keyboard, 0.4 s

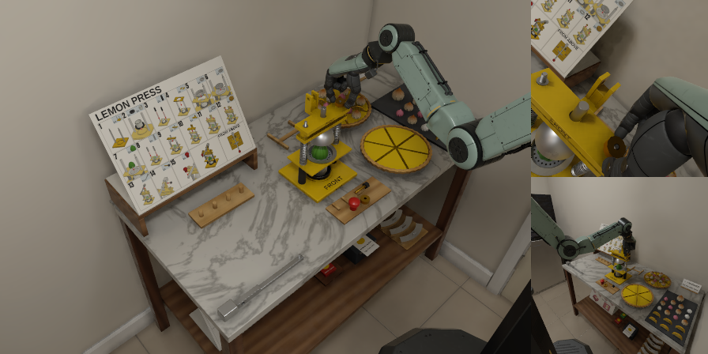R 210 854 1160, 0 100 0, -80 0 59, 15, tips 20 32 149, 20 81 150, 8 53 90, -14 48 80. Base. Camera 1116, -1 71 70, 100 1 0

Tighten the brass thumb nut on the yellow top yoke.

> x15 thumb 1 12 -3 index 2 -15 -4 middle 0 0 -3 ring 0 0 -3
